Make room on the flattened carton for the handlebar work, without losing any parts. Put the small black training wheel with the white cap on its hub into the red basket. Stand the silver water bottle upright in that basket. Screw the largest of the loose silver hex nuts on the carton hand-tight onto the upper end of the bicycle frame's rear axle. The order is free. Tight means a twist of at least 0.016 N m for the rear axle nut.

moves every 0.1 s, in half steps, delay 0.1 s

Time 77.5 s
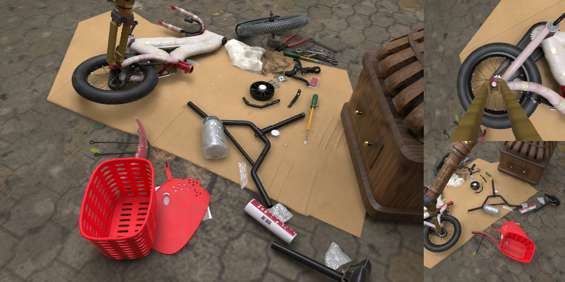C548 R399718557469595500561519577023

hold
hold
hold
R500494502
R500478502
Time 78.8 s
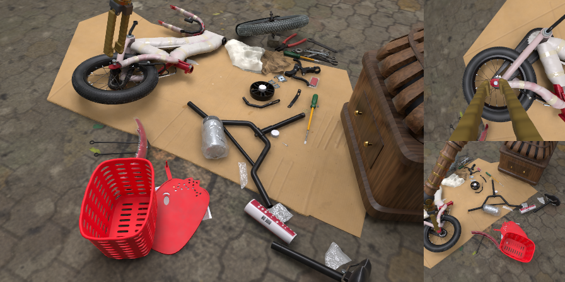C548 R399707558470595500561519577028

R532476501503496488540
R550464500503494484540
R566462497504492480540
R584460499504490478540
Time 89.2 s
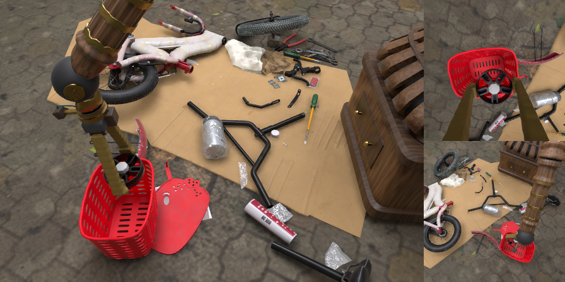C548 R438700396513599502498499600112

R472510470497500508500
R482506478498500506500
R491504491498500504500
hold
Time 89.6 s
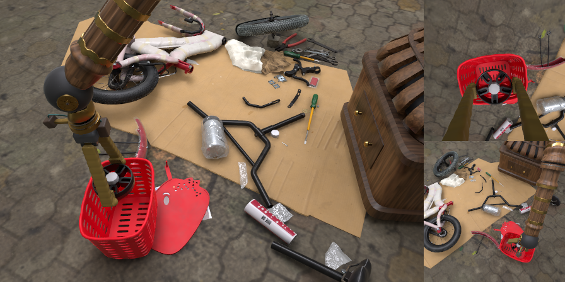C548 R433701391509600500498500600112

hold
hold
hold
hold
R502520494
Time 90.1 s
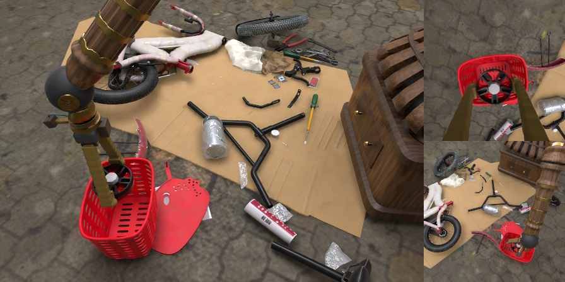C548 R433701391508600500498500600112

R503540490
R507560487
R503568484
R507586485
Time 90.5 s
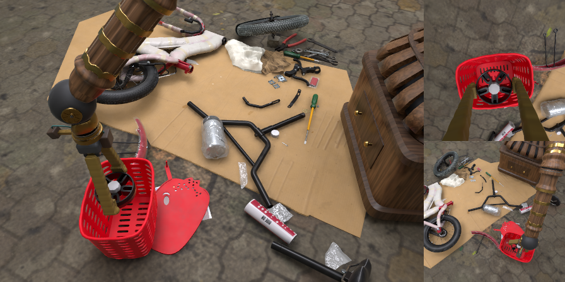C548 R435712389509600500498500600112

R507594489
R509600493
R508600497
R506594498
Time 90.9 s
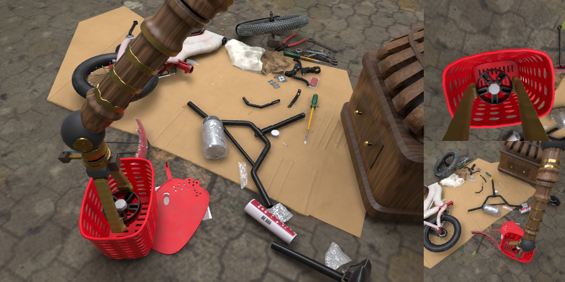C548 R436732387510600501498500600112

R506586500
R504574500
R504560500
R502544498
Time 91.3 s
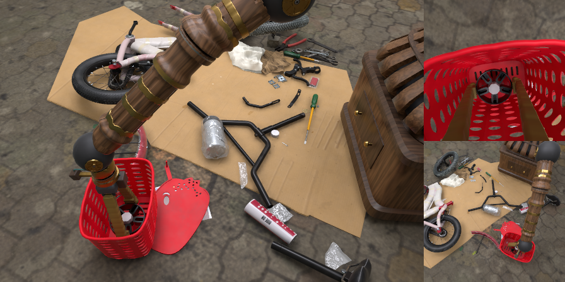C548 R438748387509600500498500600112

R502530498
R502518500
hold
hold
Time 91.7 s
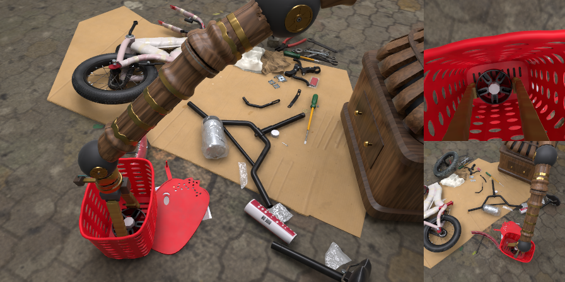C548 R438752387508600500498500600112

hold
R502502500
R502506500
R500508500
R500510500
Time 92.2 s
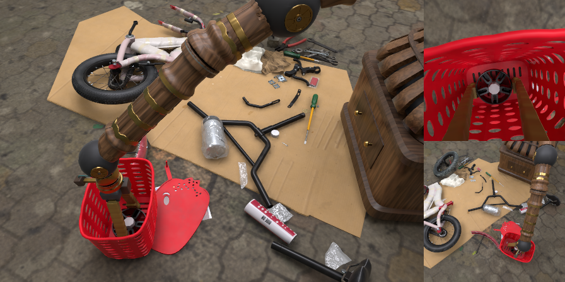C548 R438753387508600500498500600112

R500510500
R500510500
R500508500
R502508500
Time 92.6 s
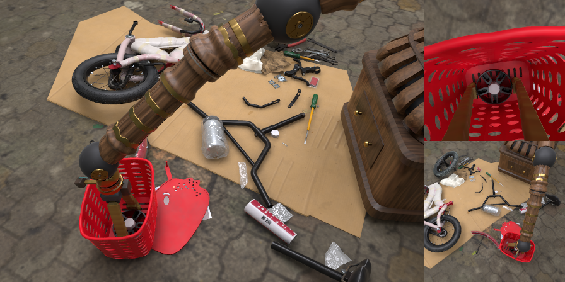C548 R438754387509600500498500600112

R500510500
R500510500
R502502500
hold
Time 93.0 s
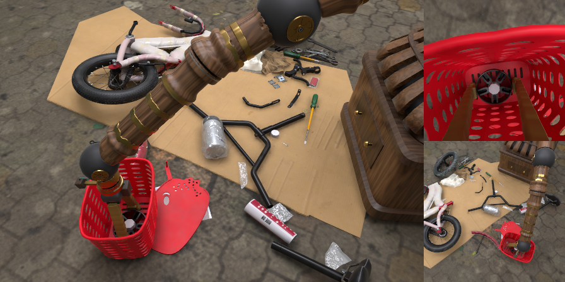C548 R438755387508600500498500600112

hold
hold
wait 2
R500502500500500500510
R500502500500500500508
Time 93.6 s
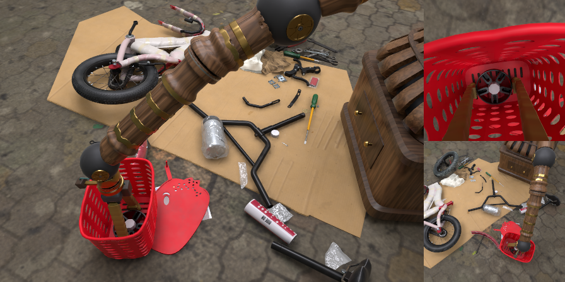C548 R438755387508600500498500600112

hold
hold
hold
hold
hold
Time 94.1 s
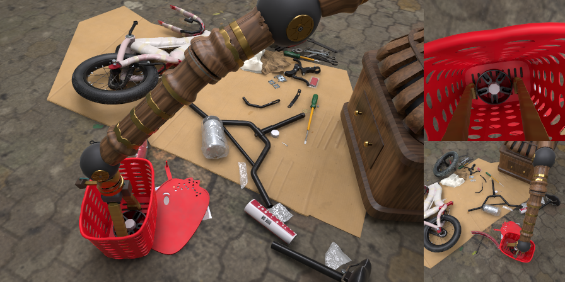C548 R438755387508600500498500600120

hold
hold
R500494500488502501500
R500486502474502500500
R496478506468504499500
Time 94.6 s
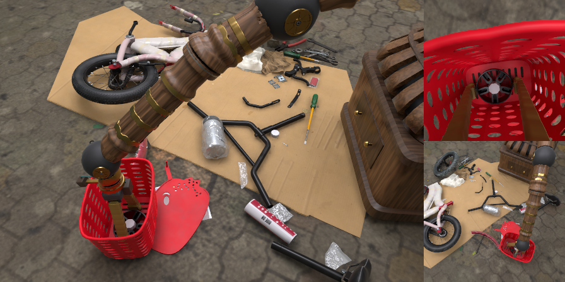C548 R438753387508599492499508600120

R500482504466504499500
R498478502466502501500
R500480504466502499500
R498486504476502498500
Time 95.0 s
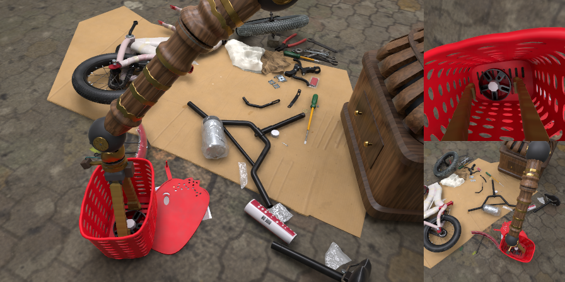C548 R438749387507595469501531595120

R500498502
hold
hold
hold
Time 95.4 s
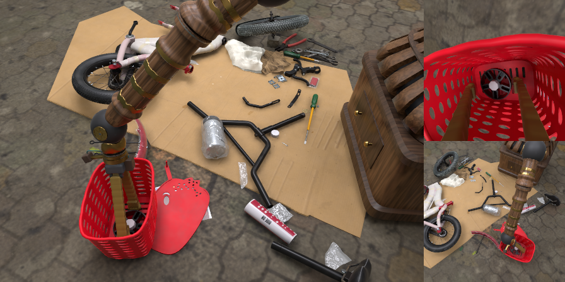C548 R438748388508593465502535594120

hold
hold
R500502494500500500478
R501502486
R499502482
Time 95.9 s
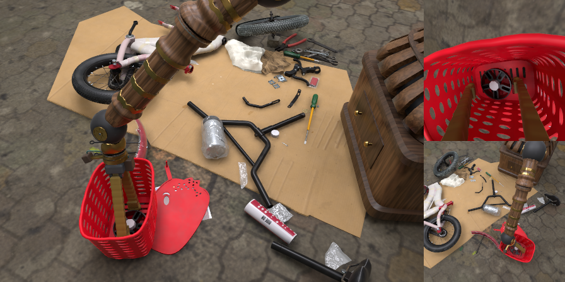C548 R438749386508593465502535594120

R499502484
R501502484
R501502486
hold
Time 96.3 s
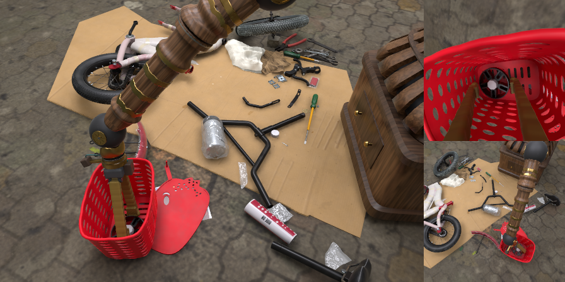C548 R438749383508593465502535594098

hold
hold
R500484506
R497462514502500500500
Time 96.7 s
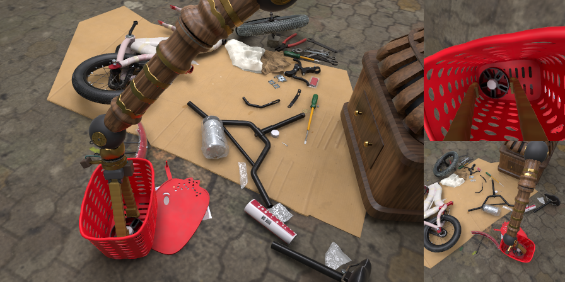C548 R438748383508593465502535594098

R492438521506500500503
R494428524512498499503
R492412527518498497503
R494402528522500496500
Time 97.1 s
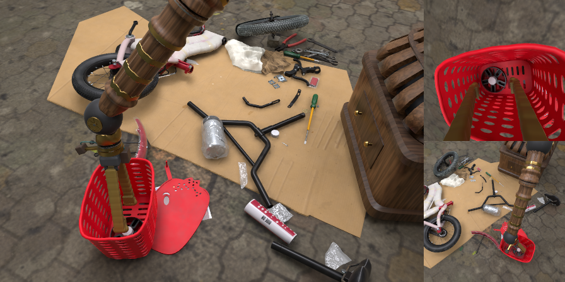C548 R436732388507596472501528596101

R492394525519504493500
R492394525511508491500
R496396530501512488500
R503402536495516486500
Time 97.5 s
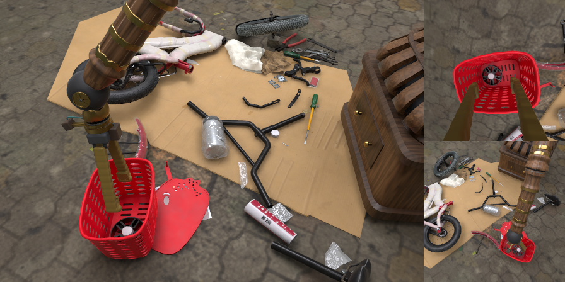C548 R435710394510597478508521597101

R520428556491522481500
R536460575490526479500
R551494588488528479500
R557514591488528479500
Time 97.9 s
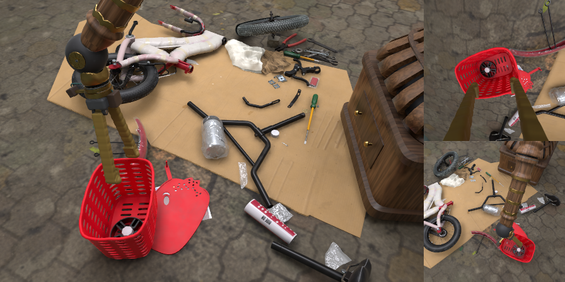C548 R441699408517594470528525593101

R559524591488526479500
R557526589487526481500
R557524589489526481500
R557524591489526481500
